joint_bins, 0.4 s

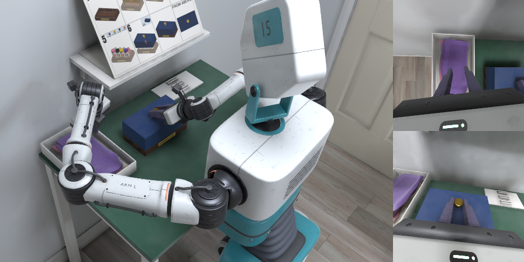R joints 72 33 -92 121 -163 90 -87, 543 -106 117, 81 -4 -59, -5 -100 0, 27. L joints 87 34 -83 85 78 -79 -122, 602 150 142, 30 -12 -95, 10 -98 15, 37. Torso joints 328. Base. Camera -263 754 1194, 41 -58 -70, -76 -64 8

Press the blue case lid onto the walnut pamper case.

128 128 128 129 128 129 128 34 128 128 128 129 128 128 128 74 128 128 128 128
